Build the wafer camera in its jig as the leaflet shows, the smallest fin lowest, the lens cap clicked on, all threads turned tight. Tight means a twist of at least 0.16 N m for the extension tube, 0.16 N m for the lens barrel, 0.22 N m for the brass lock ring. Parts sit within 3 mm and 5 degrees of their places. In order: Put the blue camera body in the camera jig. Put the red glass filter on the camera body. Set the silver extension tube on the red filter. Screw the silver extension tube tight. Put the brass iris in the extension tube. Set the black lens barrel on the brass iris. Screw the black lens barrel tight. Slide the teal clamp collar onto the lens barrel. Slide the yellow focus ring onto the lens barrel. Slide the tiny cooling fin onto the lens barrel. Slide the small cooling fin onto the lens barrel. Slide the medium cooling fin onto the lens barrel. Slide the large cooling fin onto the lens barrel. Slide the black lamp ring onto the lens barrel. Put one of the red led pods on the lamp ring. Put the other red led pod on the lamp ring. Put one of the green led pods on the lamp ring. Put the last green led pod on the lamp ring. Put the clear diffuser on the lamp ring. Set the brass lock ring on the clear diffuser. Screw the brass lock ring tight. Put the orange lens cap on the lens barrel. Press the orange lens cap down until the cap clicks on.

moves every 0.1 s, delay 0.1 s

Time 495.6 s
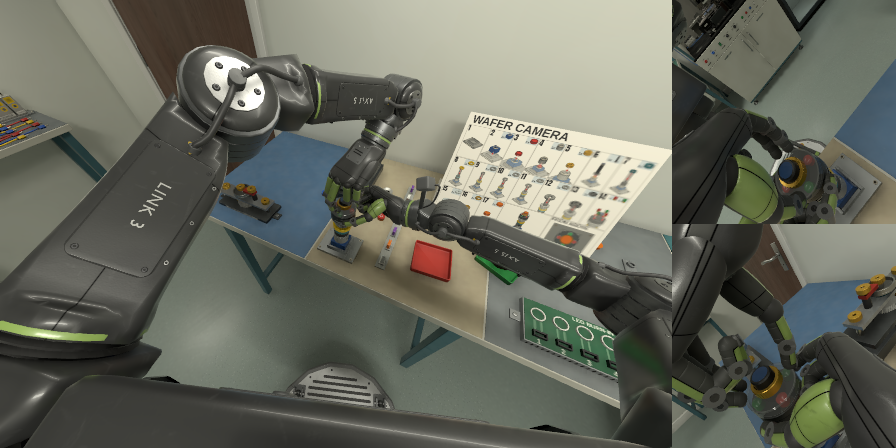C551 R504602342409540490489500599035t514513624i514581626m506545563r490543556l478542551e609584275 L502592342498600498569503572044t515482624i524424625m506423625r490460566l479461560e468530312 E506550

Ri501491499
L499499498500500499500
hold
L498499498500500500500
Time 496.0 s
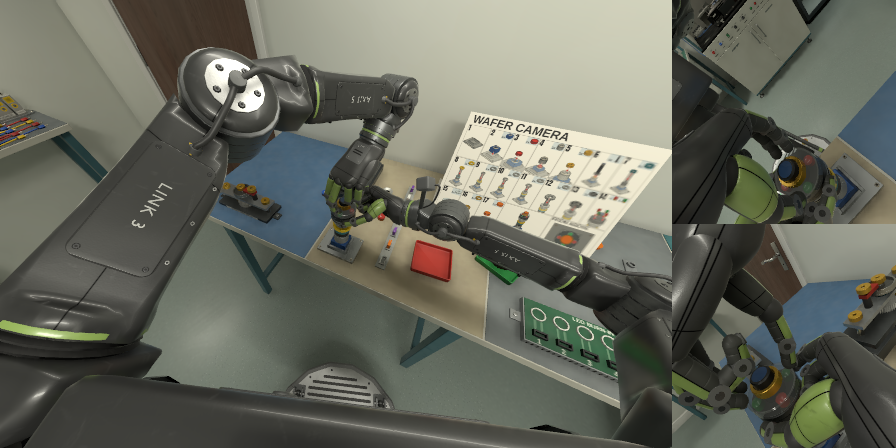C551 R504602342409540490489500599035t514513625i514581625m506545563r490543556l478542551e609584275 L502592342498600498569502573044t515482624i524424625m506423625r490460566l479461560e467530312 E506550

Lt500495500i500505500m500505500
R498498499 L498499499
R497498499t503507499i501493499m500500501l500500501 L498500500t500495500i500505500m500505500
Rr500499501 Lt500496500i500505500m500505500
R498498499i501493500 Lt500496500i500505500m500505500
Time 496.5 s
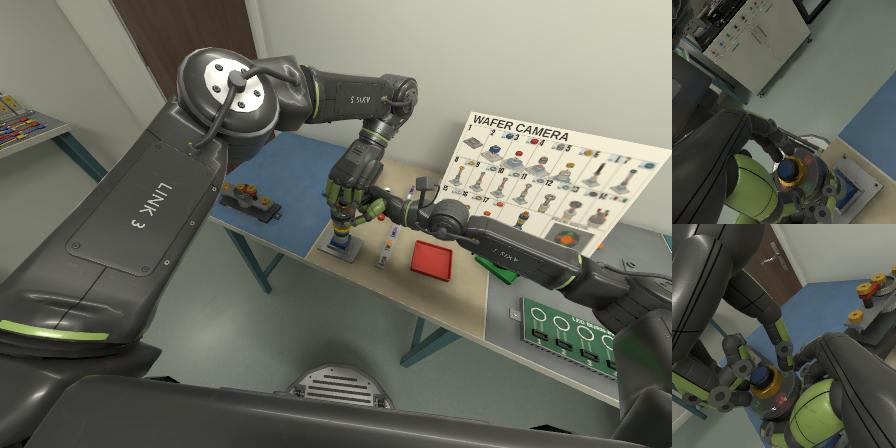C551 R503602342409540490489500599035t514513624i514581625m506545564r490543556l478542551e609585275 L502592342498600498569503573033t515477624i524429625m506429625r490460566l479461560e467531312 E506550

R498498499i501492500 Lt500496500i500499500m500505500
Rt503508500 Lt500496500m500506500
Rt503509499i502490499r500501499 Lt500498499i499503499m500502499
Rm500500499l501500499 L498499498500504500500t500491498i499508499m500505498r500500498l500499498
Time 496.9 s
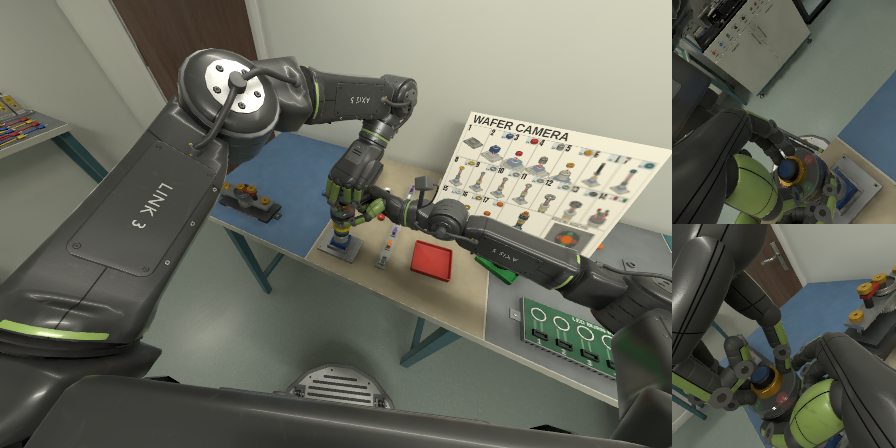C551 R503602342409540490489500599035t514514624i514581625m506545564r490542557l478542552e609585275 L502592342498600498569503573028t515474625i524429625m506432626r490460566l479461560e467531312 E506550

L498499498500517500500t501486496i499509498m500507496r500500497l501500497e501499499
Rt503508500i501491500 L499499498500531499500t501487497i499507499l501500497e497498500
L499499498500541499500t500486496i499507498m500507497r500500497l501500497e491500503
L500499499500547500500i499508498r500500497e485504505
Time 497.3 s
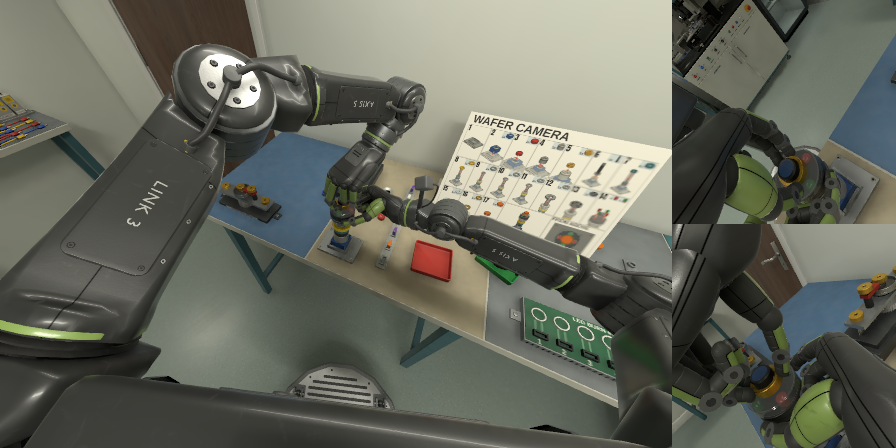C551 R503602342409540490489500599035t514514624i514581625m506545563r490543557l479542551e609585275 L501592342498600498588503547026t516473624i524432625m506434625r490460563l479461557e465529312 E506550

L500499499500549500500t499485496l500500498e481506507
L500498499501549499500t499483495i499510498m500508497r500500497l500500498e478501506
L501498499501549499500t500482495i499511498m500510497l500500498e481480497
Rt503509499i501489499 L501498499500550500500t500481494r500499497l500499498e481472493
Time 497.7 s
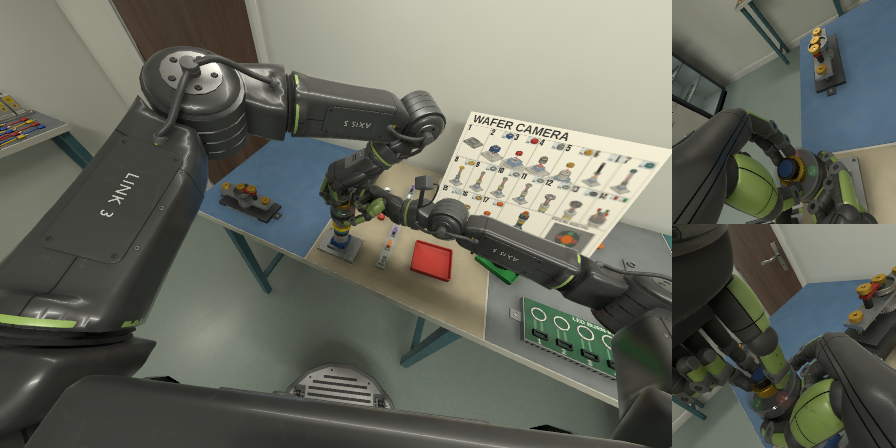C551 R503602342409540490489500599034t514514624i514582626m506545563r490543556l479542551e609585275 L502592342498600501597502476025t515472624i524432625m506433625r490460559l479461554e456527314 E506550

L500499498500549500500i498511497l500499498
L500499498500549499500t501482494m499511496
L500499499500549499500r499499499l500499499
Rt504508499i502491499 L500499498500550499500
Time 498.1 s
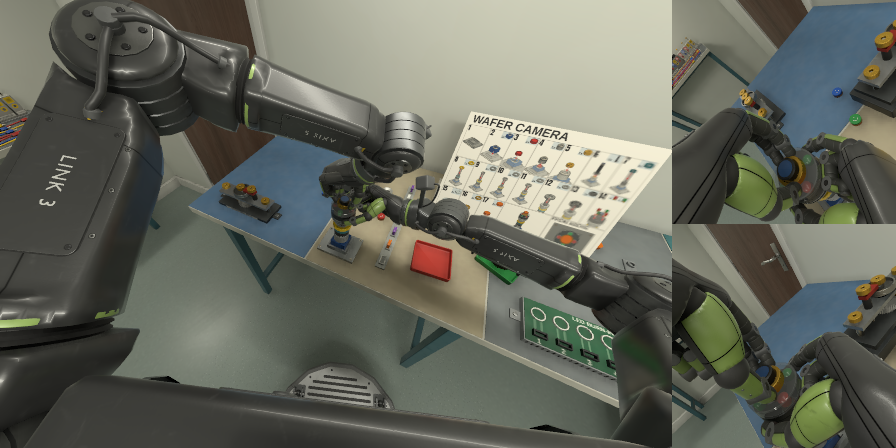C551 R504602343409540490489500599034t514514624i514581625m506545563r490543556l479542551e609585275 L502592342498600502555503417025t514472624i524432625m506433625r491459557l479460552e442521313 E506550

Rt504507499 L500499498500549499500
Ri501493500 L500499497500549499500t503481494r500498499l500499499
Ri501494500m500500501l500500501 L500499497499549500500
Rt504508500r500500501 L500499498499549500500
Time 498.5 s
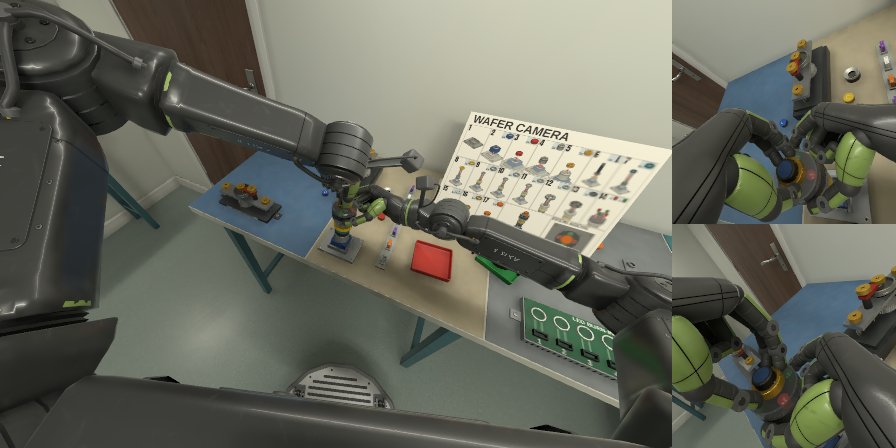C551 R504602343409540490489500599035t513512624i514580625m506545563r490543556l479542551e609584275 L502592341500600503494503400025t514473624i524433625m505433625r490458556l478459551e427522311 E506550

L500499498500546499500
Rr500499501l500499501 L500499498500541498500
Rt505509500 L500498498500527499500
Rt505510500i501494500 L501498498500511499500
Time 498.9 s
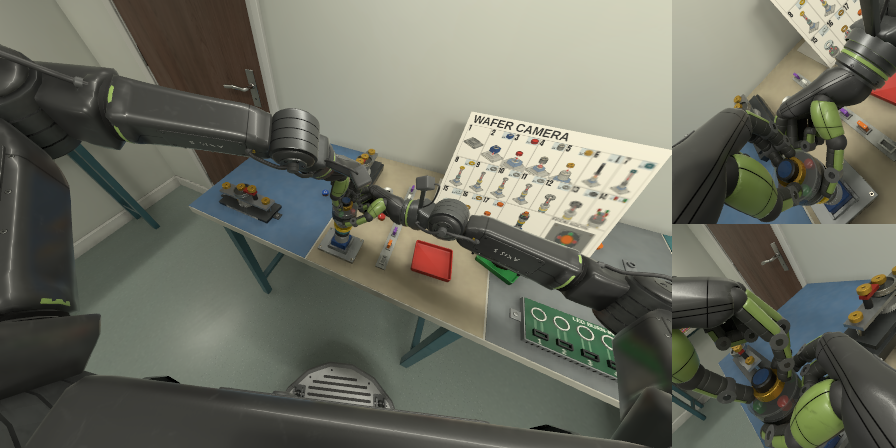C551 R504602342409540490489500599036t513511624i514580625m506545564r490543558l478542552e609584275 L502592341501600502432502426025t515473624i524433625m505434625r490457556l478458551e411528309 E506550

Rr499500499l501500499
L501498498
Rm500500499r500501499l500501499
Lt501483495i499508498m501508497
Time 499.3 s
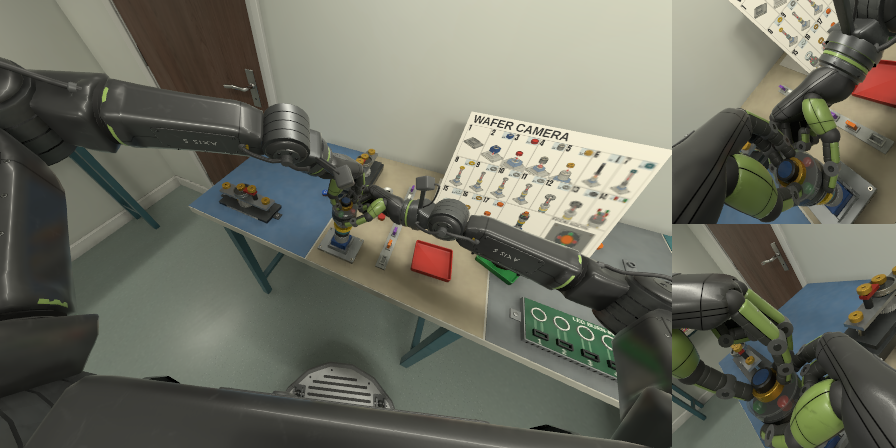C551 R504602342409540490489500599036t513511624i514579625m506545564r490542557l479541552e609585275 L502592341502600502425503433025t515473624i524433625m505434625r490457556l478458551e409529308 E506550

Lt500493498i500503499m500503499
L500498498t500501500i500499500m500499500
L500497497t500503500i500497500m500497500
L500498497500499500500t501504500i500495500m500495500
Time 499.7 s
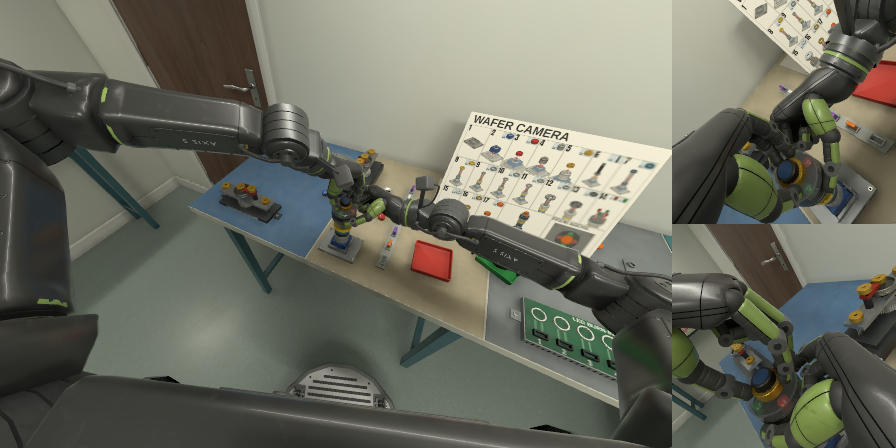C551 R504602342409540490489500599036t513512624i514580626m506545563r490543557l478542551e609585275 L502592341502600502425503433028t514475624i524432625m505432625r490457556l478458551e409529308 E506550

L500499498500488501500t501508500i500492500m500491500r500501504l500501503
Rt506510499i501491499 L500500499500474501500t500506500
Rt506512499i501489499 L501499500500462500500m501496500r500502507l501502506
Rr500500499 L501499500500454500500r500500504l500501503e538483507
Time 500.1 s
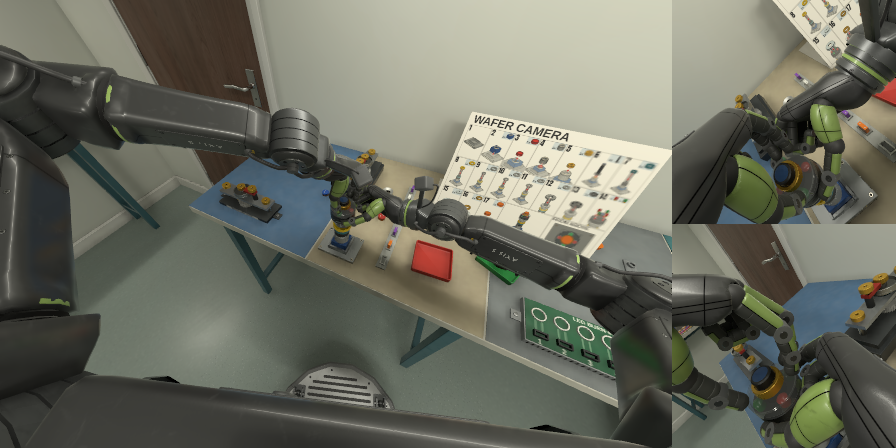C551 R503602342409540490489500599035t514513624i514581626m506545563r490543557l478542551e609585275 L503592341501600502445502417043t515482624i524424625m505423625r490458559l478459553e412527309 E506550

Rt505510499i501490499 L501499500500451501500r500499503l501502503
Rt505509499 L500499500500451501500r500500502l501501503
Ri501491499 L500499500500450501500
Rt505508499 L499499500500450501500
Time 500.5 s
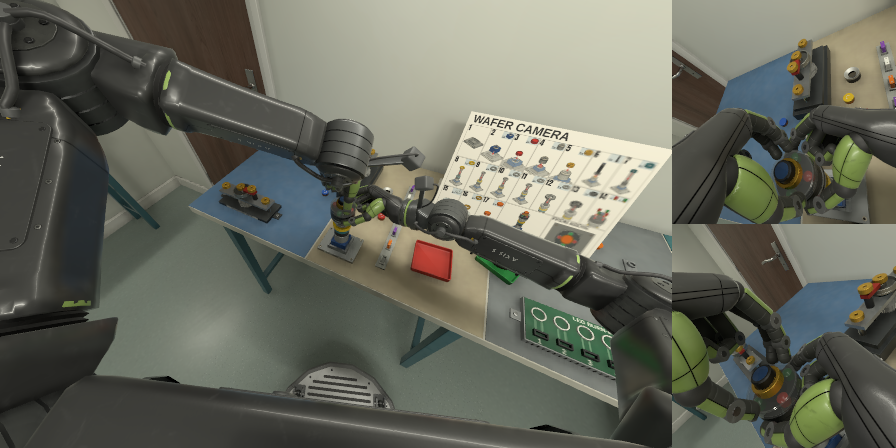C551 R503602342409540490489500599035t514513624i514581625m506545563r490543556l478542551e609585276 L503591342500600502523502403044t515483624i524424625m506424625r490459564l479461558e435521312 E506550

L499499500500450501500r500501501l500500501
L499499500500450501500
L499500499500450500500r500501501e538510501
L499499499500451500500e531516502
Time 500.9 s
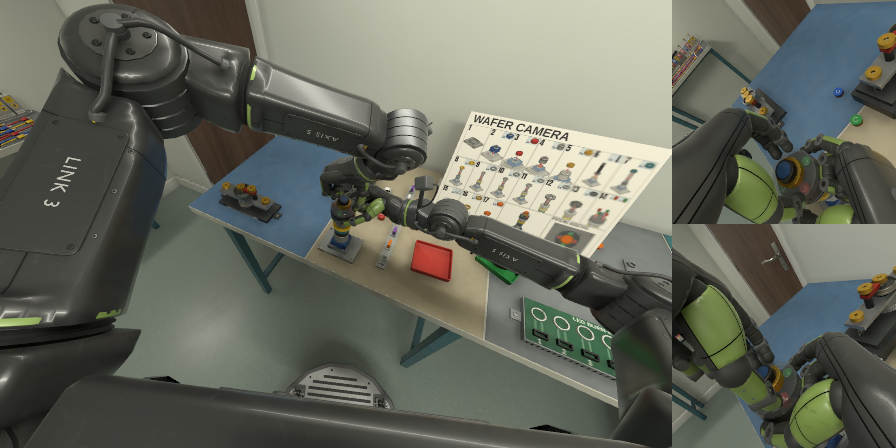C551 R503602342409540490489500599035t514513624i514581625m506545563r490543556l478542551e609585275 L503591342498600501578502437044t515483624i524424625m506424625r490459565l479461559e449523313 E506550

L498499500500451500500r500500501e524527506
L497500499500451500500e523519502
L497500499500451501500e525504495
L497498499501451501500e524498493
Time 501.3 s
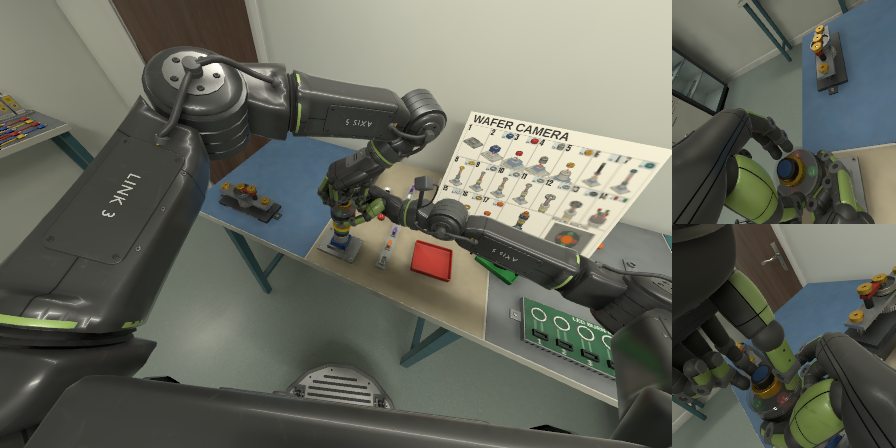C551 R503602342409540490489500599035t515513624i514581625m506545563r490543556l478542551e609585275 L502592342497600499599503516044t515483624i524424625m506424625r490460566l479461559e463530313 E506550

L498498499501452500500e518499494
L498499499500453500500e511505497
L498498499500468500500
L498499498500487499500
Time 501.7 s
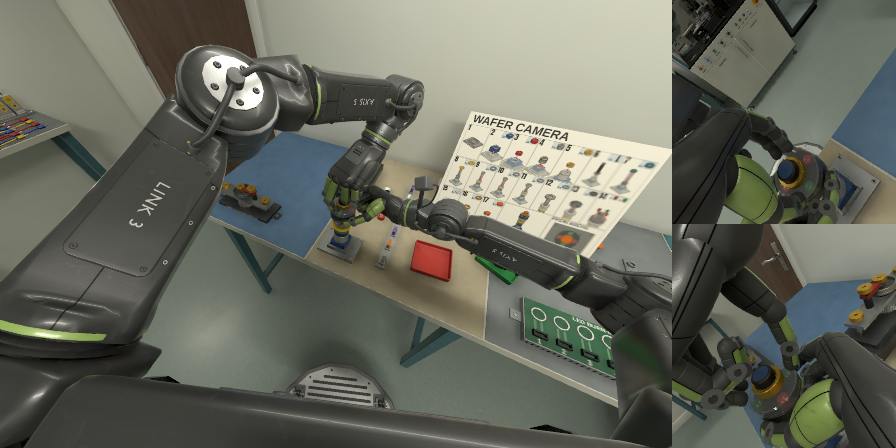C551 R503602342409540490489500599035t515513624i514581625m506545563r490543556l478542551e608585275 L502591342497600498572503569044t515483624i524424625m506424625r490460566l479461559e467530312 E506550

hold
hold
L500499499t500497500i500503500m500504500
L500500500t500495500i500505500m500505500
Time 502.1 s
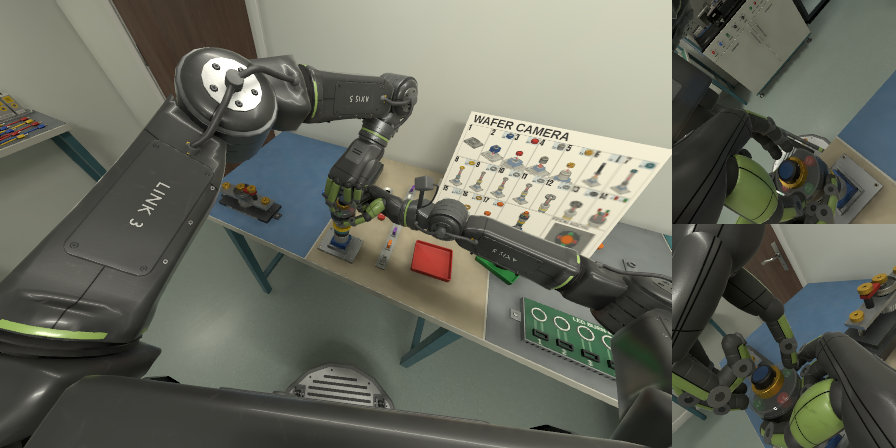C551 R503602342409540490489500599035t515513624i514581625m506545563r490543556l478542551e609585275 L502591342499600498569502573043t515482624i524424625m506424625r490460566l479461559e467530312 E506550

Lm500505500
Lt500496500i500504500m500505500
Lt500497500i500504500m500505500
Lt500497500i500505500m500505500
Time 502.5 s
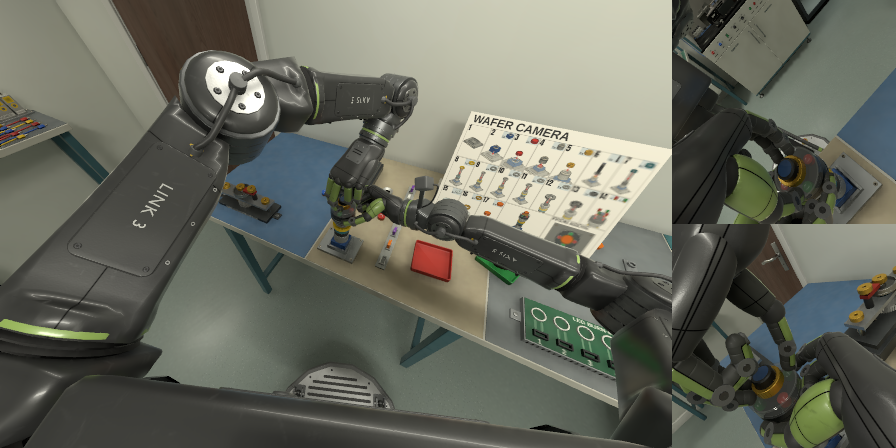C551 R503602342409540490489500599035t515513624i514581625m506545563r490543556l478542551e609585275 L502592342498600498569502572033t515478624i524429625m506430625r490460566l479461559e467531312 E506550

Lt500497500i500499500m500501500
L499499498500502500500t500497501i500499500
Rt503509499i501490499 L499499498500514500500t500497501
L499499498500528500500t500501500m500501499e501497499
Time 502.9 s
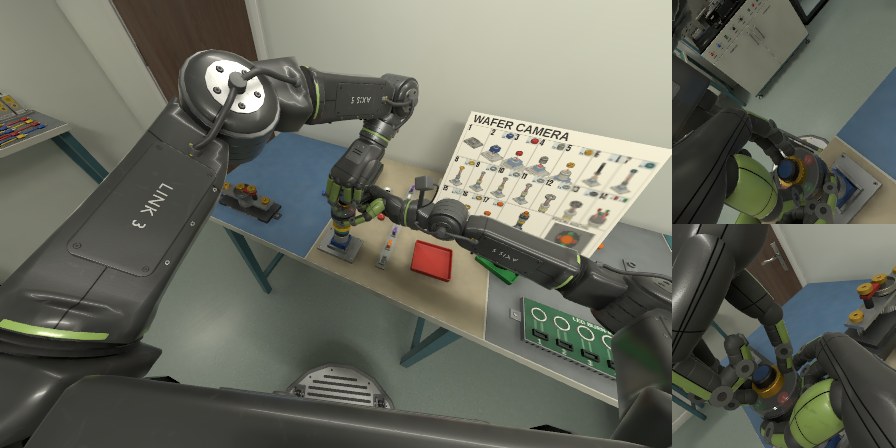C551 R503602342409540490489500599035t515514624i514581625m506545563r490543556l478542551e609585275 L502592342498600498571503570029t515475625i524430625m506431626r490460566l479461559e468531312 E506550

L499499498500540500500t500493498i499504499m500505498r500500499l500499499e494499502
Rt504508500 L499500499500546500500t501487496i499507498m500508497r500500497l501500497e486503505
L499500499500548500500m500507498l501500497e481508508
L500499500501549499500t501487497i500507499m500507498r500500497l501500497e477504507
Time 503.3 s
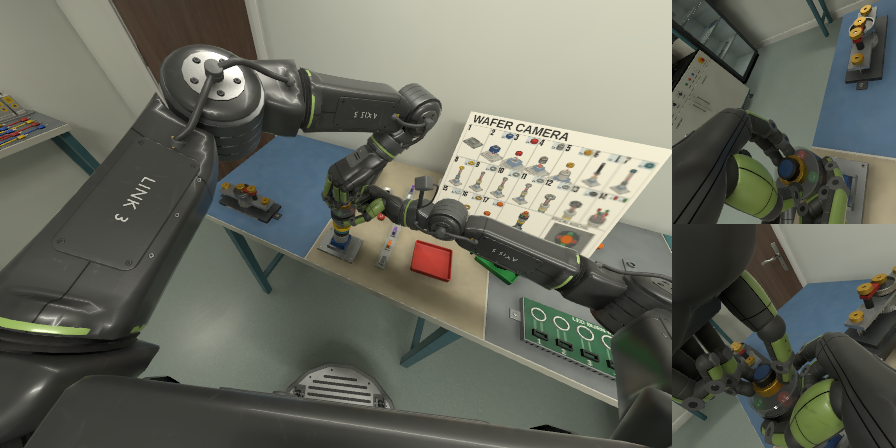C551 R503602342409540490489500599034t514515624i514582625m506545563r490543556l478542551e608585275 L502592342497600499599503516026t516473624i523431625m506433625r490460564l479461558e464530313 E506550

L501498500501550499500t500486496i499509498m500508497r500500497l501500497e480484499
L501498499501549500500t500484495i499510498m500509497r500500497e483467491
L501499499500549500500t501482494i499511497m500510496r500500497l500500498
L500499499500549499500r500500497l500500498
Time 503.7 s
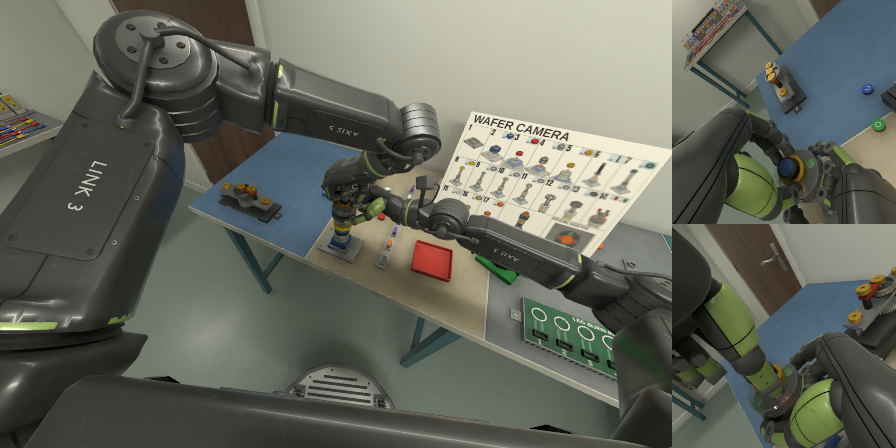C551 R504602343409540490489500599034t515515624i514582625m506545563r490543556l478542551e609585275 L502592342497600501584503446025t515472624i523430625m506433625r490460561l480461554e455524313 E506550

L500499499500550499500l500499498
L500499499500549499500m500510497r500499498
L501499498500549499500
L501499498500550499500
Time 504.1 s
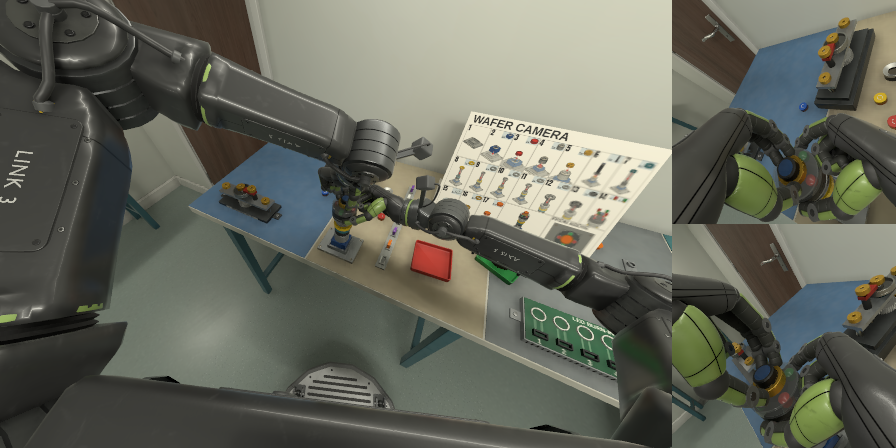C551 R504602343409540490489500599035t514514625i514581625m506545563r490543556l478542551e609584275 L503592342499600502517503401025t514472624i524431625m506433625r491459558l479460552e434520312 E506550

L501499498499550499500r499499499l500499499
Rt504508499i502492500 L501499498499549499500
Rt504509499 L501499498500546498500
Rt504511499i501492500 L501499497500543498500r500499499l500499499
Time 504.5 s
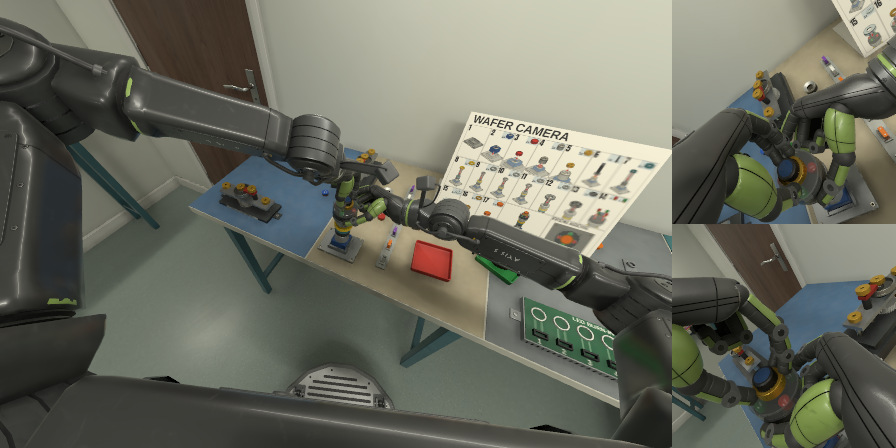C551 R504602343409540490489500599036t513511624i515580625m506545563r490543556l478542551e609584275 L503592341500600502447502415025t514473624i524432625m506434625r490458557l479459551e415525309 E506550

Rt505512499 L501498498500531498500
L501498499500514498500
Rt506512499
Ri501494500
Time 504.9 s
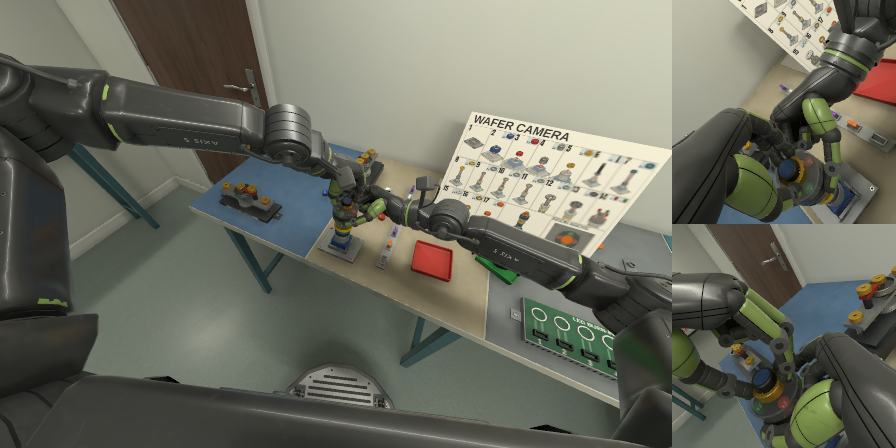C551 R504602342409540490489500599036t513511624i514579625m506545563r490543556l478542551e609585275 L503592341501600503425503433025t515473624i524432625m506434625r490458556l478458551e410528308 E506550

Rt505510500 Lt502482495i499509498r500499500
Lt501491498i499504499m500504498
Ri500495500 L501498498t500501500i500499500m500499500r500501500
Lt500502500i500497500m500497500r500501500
Rt506511499i501494499 Lt500503500i500495500m500496500
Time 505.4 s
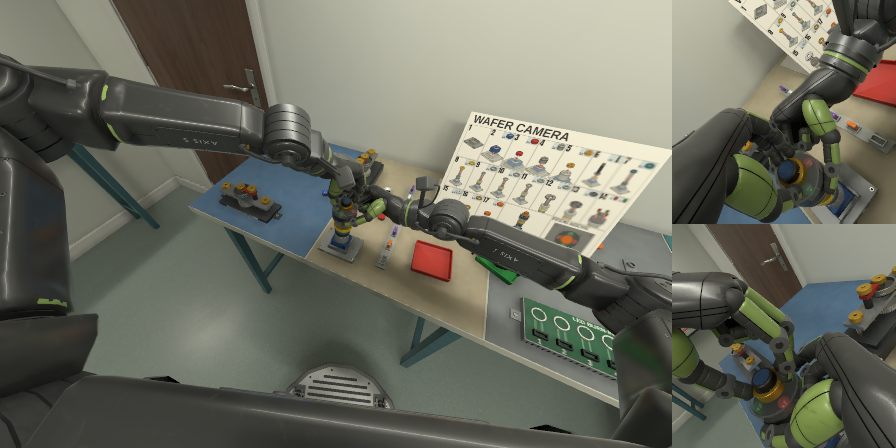C551 R504602342409540490489500599036t513512624i514580626m506545563r490543556l478542551e609585275 L503592341502600503425503434029t514476624i524431625m506432625r490458556l478458550e410528308 E506550

Ri501492499 L500500499499490500500t501506500i500493500m500491500r500501502l500501502
Rt506512499i501489499 L500500499499475500500t501507500m500491500r500501504l500502505e516489503
Ri501488499 L500499499499461500500t501505500m500495500l500501504
Rt505510499 L501498500500451500500r500501506l501501506
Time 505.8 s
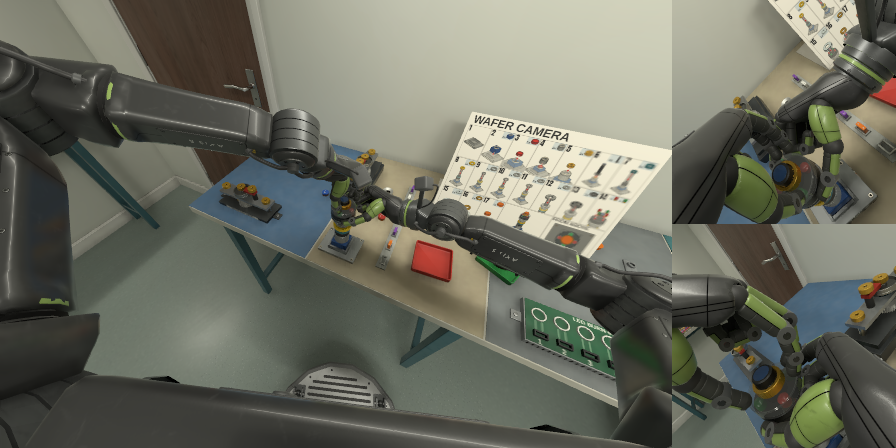C551 R503602342409540490489500599035t514514624i514582625m506545563r490543556l478542551e609585275 L503592341501600502444502417043t515482624i524425625m506423625r490459559l478460554e413526308 E506550

Ri501489499 L501499500500447501500e550486508
L501499501500447501500r500500504l501501504
Rt505509499i501490499 L500499501500446501500r500500502
L500499500500446501500r500500502l500500501
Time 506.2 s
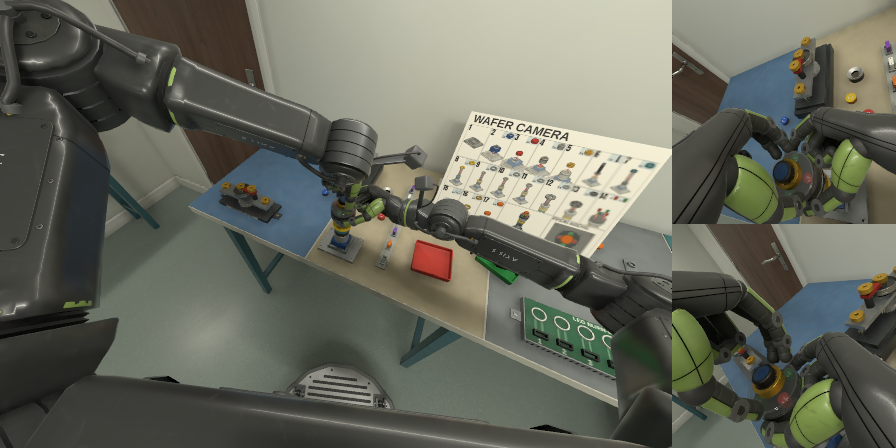C551 R503602342409540490489500599035t514514624i514582625m506545563r490543556l478542551e609585276 L503591342500600502518502402044t515483624i524424625m506423625r490460565l479461559e431520312 E506550

Rt505508499 L499499500500446501500
L498499500500446501500
L498499499500447500500
Ri501491500 L499499499500447500500e529528506
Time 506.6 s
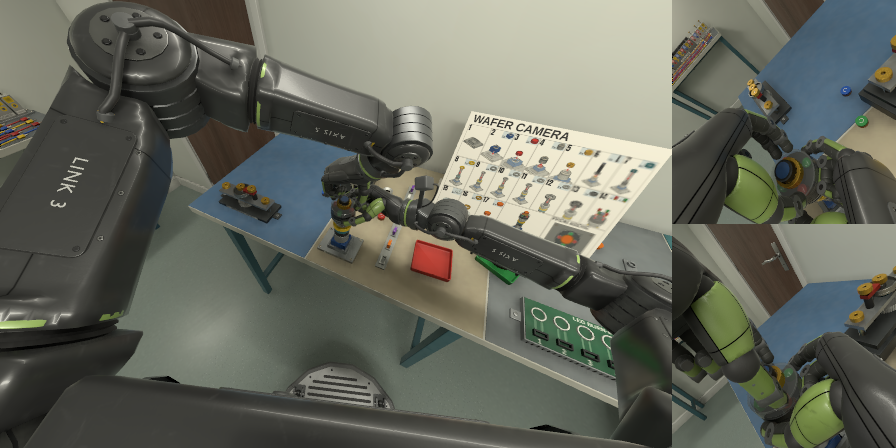C551 R503602342409540490489500599035t514513624i514581625m506545563r490543556l478542551e609585275 L503591342498600501583502445044t515483624i524424625m506423625r490460566l479461560e451522313 E506550

L498500499500447501500e526526504
L497501499500447501500e527510497
Rt505509499i501490499 L498498500501461500500e520499494
Rt505510499i501489499 L499497499501482499500
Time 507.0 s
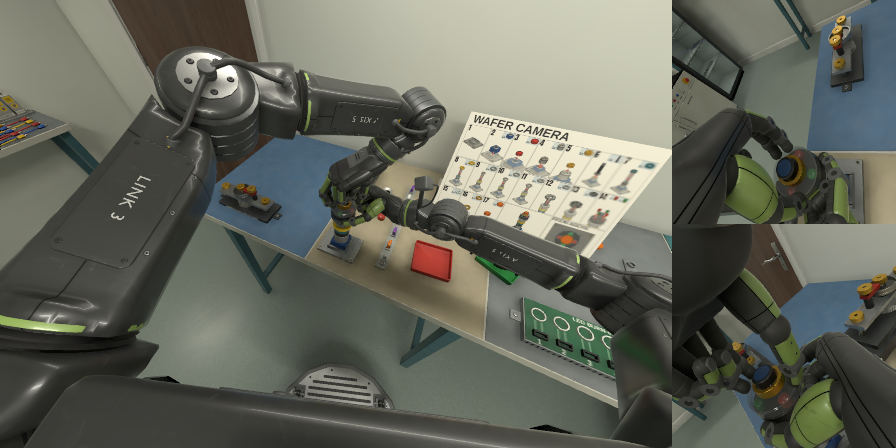C551 R503602342409540490489500599035t514514624i514581626m506545563r490543556l478542551e608585275 L502592342497600499597503523044t515483624i524424625m506423625r490460566l479461560e465530313 E506550

hold
hold
hold
hold
L497500498t500495500i500504500m500505500
